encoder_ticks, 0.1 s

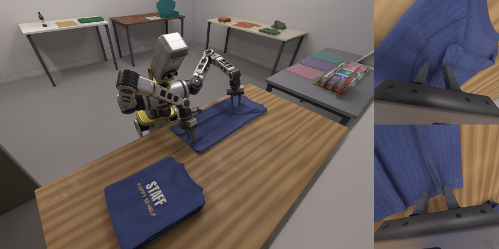R joints 142 5 -119 121 -73 51 3, 348 19 838, 36 7 -93, 91 16 37, 36. L joints 61 133 -56 134 102 -75 -40, 214 472 848, 19 15 -97, 72 66 24, 36. Torso joints 211. Base. Camera 925 -372 1540, -64 40 -65, 51 86 2
3663,2109,699,3421,1212,2628,2082,36,2740,3566,1416,3574,3212,1193,1591,36,211,0,0,2048

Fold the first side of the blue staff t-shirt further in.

3645,2124,715,3407,1259,2655,2039,39,2734,3566,1426,3565,3251,1163,1579,36,211,0,0,2048
